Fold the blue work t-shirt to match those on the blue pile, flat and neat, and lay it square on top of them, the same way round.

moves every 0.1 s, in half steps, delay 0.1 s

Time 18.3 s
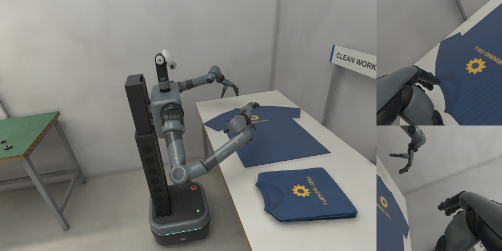C530 R576650519569559542506437577096t517487622i529606623m506607625r482607621e476677444 L563674649500600500401500487096t517513622i529394623m506393625r482393621e463662682

R535432512550522484500e504502502
R544426489551528494500e512498499
R552434472552532506500e518494498
R557456461548536516500e520494498
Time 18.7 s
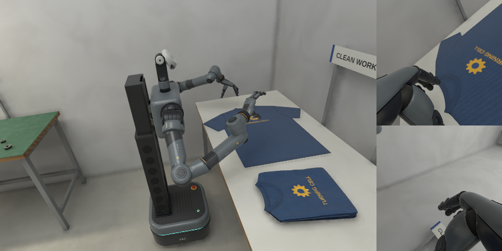C530 R585635520581535547511413548096t517487622i529606623m506607625r482607621e477676443 L563674649500600500401500487096t517513622i529394623m506393625r482393621e463662682

R560484455543538525500e520494498
R558514453536538537500e520492498
R552544456527538544500e518490498
R541572463518536551500e518490498
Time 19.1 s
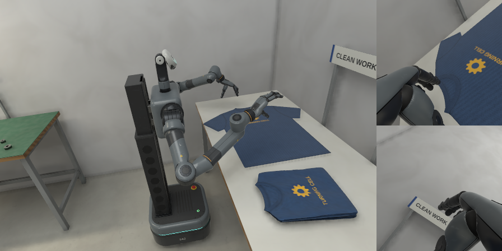C530 R597634510584542535540409514096t517487622i529606623m506607625r482607621e482673442 L563674649500600500401500487096t517513622i529394623m506393625r482393621e463662682

R528590469511532556500e518488498
R513598475505526559500e519486496
R497598477497522560500e519484496
R485590478489516559500e519482496
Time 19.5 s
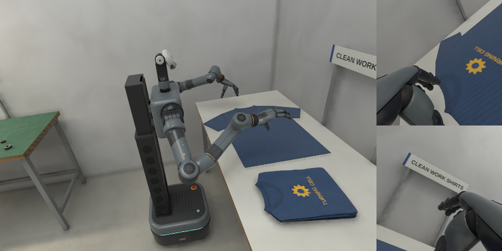C530 R602655503566572522575434495096t517487622i529606623m506607625r482607621e485671442 L563674649500600500401500487096t517513622i529394623m506393625r482393621e463662682

R476568479485508553500e519482496
R472548482484502546500e519482496
R472532484485496540500e519482496
R469520486486492535500e515482496
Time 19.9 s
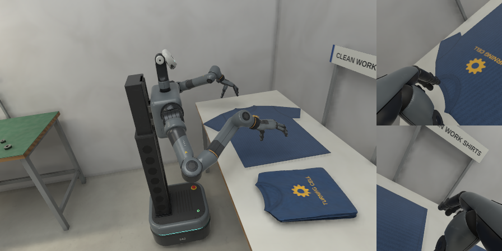C530 R596670498534593511594466496096t517487622i529606623m506607625r482607621e489668441 L563674649500600500401500487096t517513622i529394623m506393625r482393621e463661682

R469512490488490531500e514484498
R471506492489490527500e512486497
R472504495489488523500e510486497
R474504497492488519500e508492499
